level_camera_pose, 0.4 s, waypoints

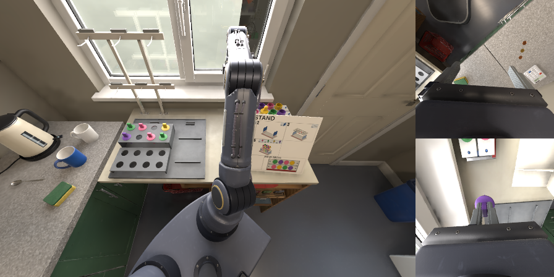R 116 418 661, 0 100 0, 0 0 -100, 11. L -591 367 -137, 0 100 0, -71 0 -70, 110. Base. Head -45 53. Camera 688, 0 80 61, 100 0 0
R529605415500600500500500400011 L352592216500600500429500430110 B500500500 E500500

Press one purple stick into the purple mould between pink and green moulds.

R536604418500600500500500400000 E501500
